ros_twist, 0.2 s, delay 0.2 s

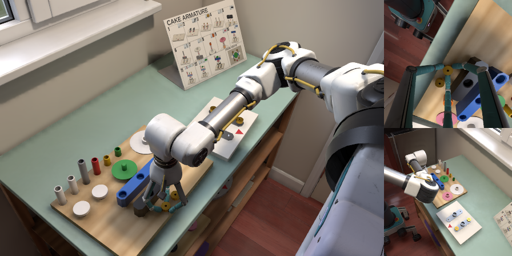R 402 -121 36, -1 0 -100, 100 5 -1, 26, tips 0 -19 200, 16 9 200, -18 10 200. Base. Camera 86 277 830, 39 -62 -69, -81 -58 7

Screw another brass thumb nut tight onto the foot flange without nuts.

twist: {linear: {x: 0.003, y: 0.000, z: 0.000}, angular: {x: 0.00, y: 0.00, z: 0.00}}
gripper: {position: 0.009}
thumb: {thumb_x: 0.000, thumb_y: 0.022, thumb_z: -0.005}
index: {index_x: -0.036, index_y: -0.023, index_z: -0.011}
middle: {middle_x: 0.032, middle_y: -0.018, middle_z: -0.010}
cmd_vel: {linear: {x: 0.000, y: 0.000}, angular: {z: 0.00}}
